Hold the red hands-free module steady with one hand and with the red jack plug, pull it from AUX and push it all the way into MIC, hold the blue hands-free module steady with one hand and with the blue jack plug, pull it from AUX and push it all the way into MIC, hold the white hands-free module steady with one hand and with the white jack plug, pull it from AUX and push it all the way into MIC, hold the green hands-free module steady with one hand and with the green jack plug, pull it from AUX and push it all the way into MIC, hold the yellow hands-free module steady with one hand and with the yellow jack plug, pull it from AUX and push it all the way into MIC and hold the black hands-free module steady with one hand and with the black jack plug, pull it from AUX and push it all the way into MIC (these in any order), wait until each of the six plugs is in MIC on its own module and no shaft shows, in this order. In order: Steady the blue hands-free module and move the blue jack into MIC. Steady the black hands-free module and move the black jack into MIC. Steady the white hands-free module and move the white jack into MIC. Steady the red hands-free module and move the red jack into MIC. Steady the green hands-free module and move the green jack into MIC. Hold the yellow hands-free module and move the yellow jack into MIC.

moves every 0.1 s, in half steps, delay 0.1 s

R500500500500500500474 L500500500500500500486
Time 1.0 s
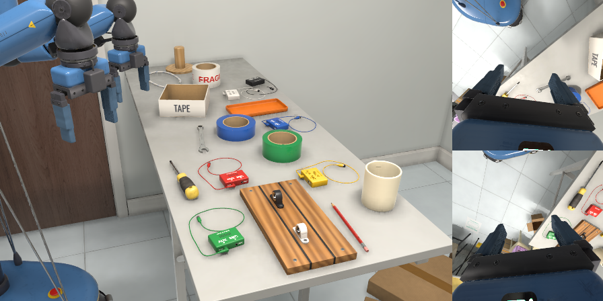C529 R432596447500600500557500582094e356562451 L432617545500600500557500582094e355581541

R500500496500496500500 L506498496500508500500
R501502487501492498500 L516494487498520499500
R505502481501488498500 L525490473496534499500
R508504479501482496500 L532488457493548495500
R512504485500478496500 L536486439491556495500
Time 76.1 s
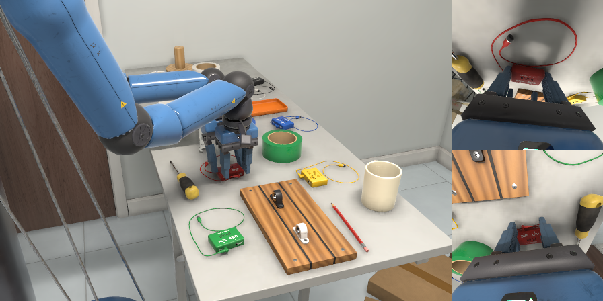C529 R503651495498600504407500463046e452588432 L498655507518588457593500537064e411593512

hold
hold
hold
R500486500 L498488499
R501464498 L499464497
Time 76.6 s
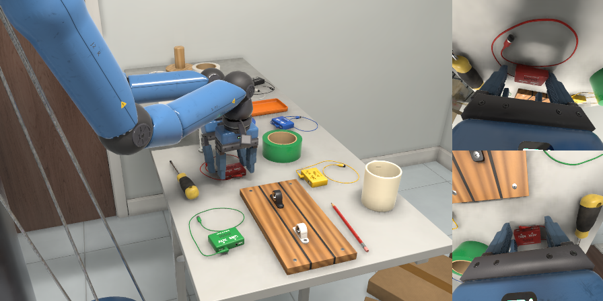C529 R503650495498600504407500463068e452588432 L498655507517588457593500537080e411593512

R497448480 L498448478502500501500
R493442446 L497442447504498501500
R490450415500498500500 L496452417503498503500
R489470391500496500500 L494470393503498503500
R487488379 L495486380502496501500
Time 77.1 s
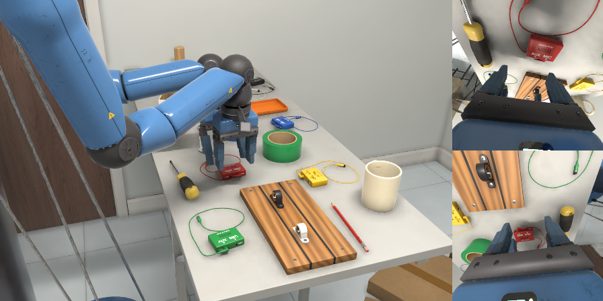C529 R502637482499600505408501462068e448591424 L498642494517590459592500539080e409594510

R486496375497496501500 L494496378
R486500376497496501500 L493500379500498500500
R486502376498496499500 L495502380498496499500
R488510377 L494506382
R487522379500498500500 L494510382496498499500
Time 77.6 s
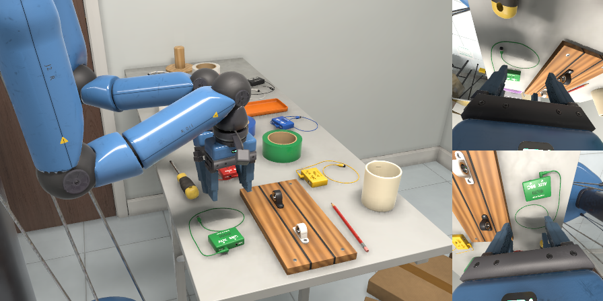C529 R498637448499600505409501459068e433594407 L496642461518590461591500542080e409594506

R488538392499496502500 L496518395494498498500
R489550417 L497526419494498498500
R493552446 L498528450
R497546473 L500524477496500499500
R500530489 L501514492
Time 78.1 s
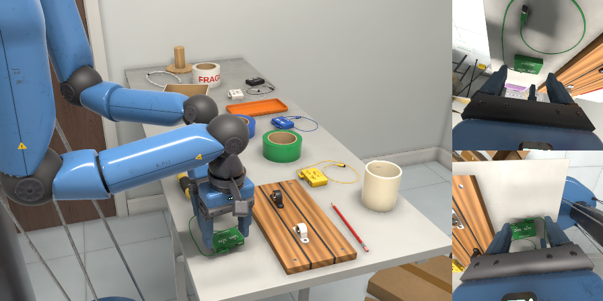C529 R496648425497600505410500457068e421594403 L495647438520589459590500543080e413593501

L500506500
hold
R500500500
hold
hold
hold
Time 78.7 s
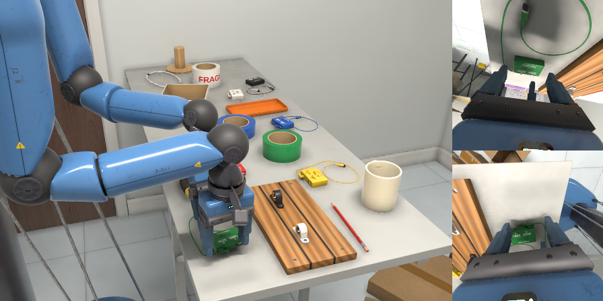C529 R496651425498600504410500457068e420594403 L495649438520588458590500543080e413593500

R500512500 L500512500
R498526499 L500524500
R498528499 L498526499
R500522500501500498500 L500522500
R500516500 L500516500
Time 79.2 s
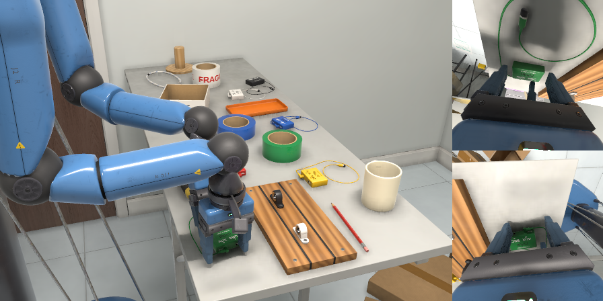C529 R496656425498600504410500457068e420594403 L495654438520588458590500543080e413593500

R498510499 L500510500
R500504500
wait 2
L500500500500500500460
L500500500500500500460
L500498500500500500460
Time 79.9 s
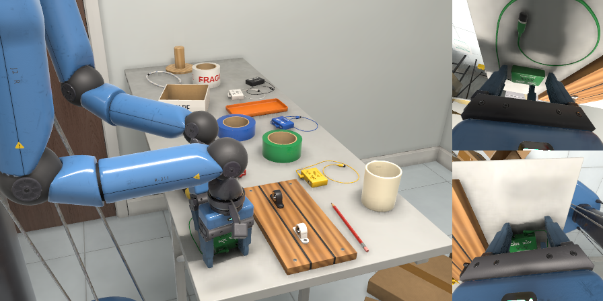C529 R496657425498600505410501457068e420594403 L495656438520588458590500543080e414593500

hold
L500500500500500500460
L500500500500500500490
L500500500500500500490
L500500500500500500490
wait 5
R500500500500500500460
R500500500500500500460
R500500500500500500460
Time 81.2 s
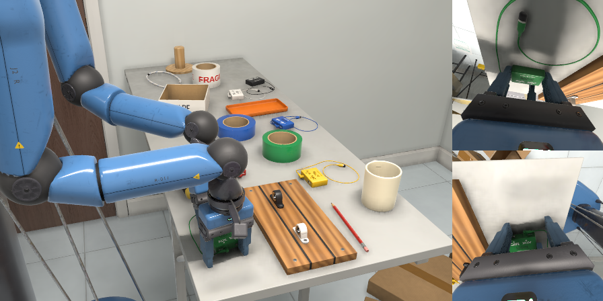C529 R496658425498600505410501457068e420594403 L495655438520588458590500543064e414593500

hold
R500500500500500500460
R500500500500500500460
R502498501500500500471
hold
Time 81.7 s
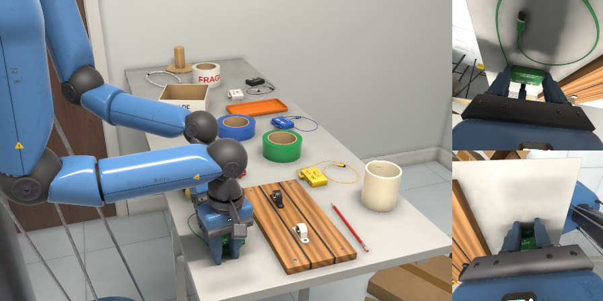C529 R496658425498600505410500457024e419594403 L496655438520588457590500543064e414593500

hold
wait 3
R501498496
R504498489
R509498482 L497502501502500501500
R511500478
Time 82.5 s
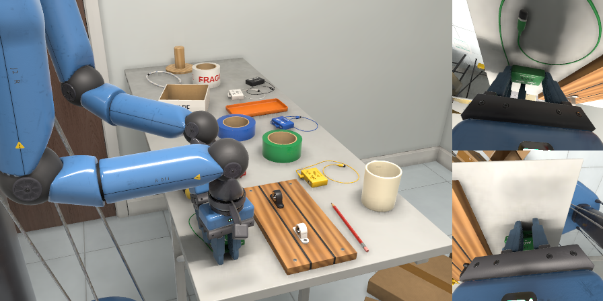C529 R496658424498600505410500457022e420594403 L496655438520588457590500543064e414593500

R513500484
R516498493
R518498503
R522500511
R521500512
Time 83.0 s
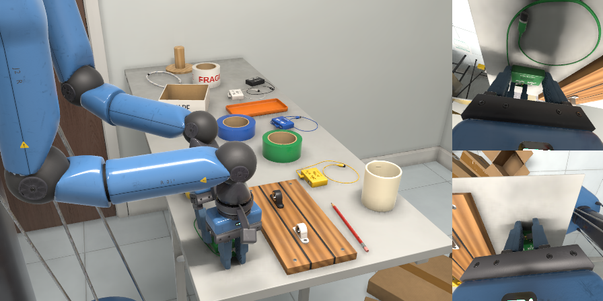C529 R500657421498600505410500457022e423594404 L495655438520588458590500543064e414593500

R515500512
R507500509
hold
R502498501
hold
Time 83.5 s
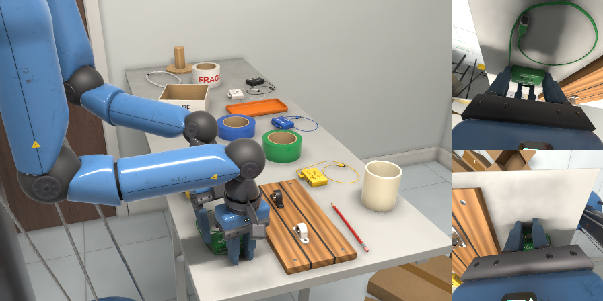C529 R504658424498600504410500457022e427594405 L495655438520588458590500543064e414593500

hold
hold
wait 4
R498500499
R497500501
R497500503
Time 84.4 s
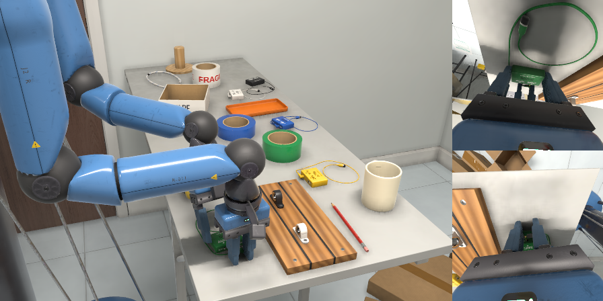C529 R503658424498600505410500457022e427594405 L495655438520588458590500543064e414593500

R495500507
R496500511
R494500515
R491498518
R491498518
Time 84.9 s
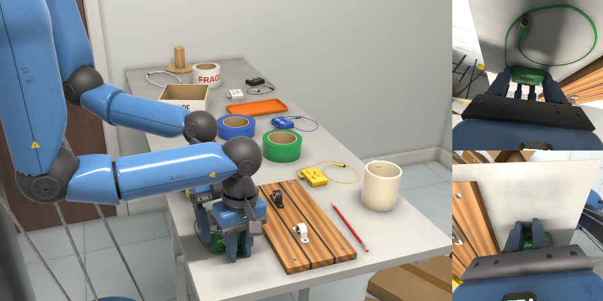C529 R502658426498600504410500457022e426594404 L495655438520588458590500543064e414593500

R491498518
R491500518 L504500495
R492500516
R496498509
R501498498
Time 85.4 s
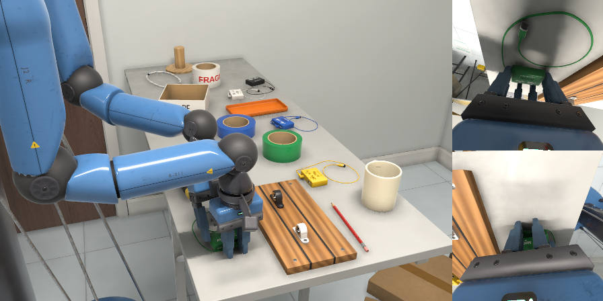C529 R501658429499600503410500457022e425594404 L495655439520589458590500543064e413593501

R504498489
R504498491
hold
hold
R499498497500500500524
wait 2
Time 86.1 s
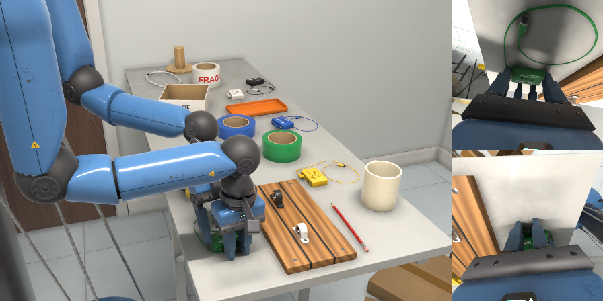C529 R502658427498600505410500457022e426594404 L495655438520588457590500543064e414593500

hold
hold
hold
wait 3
R498496499
R499490497
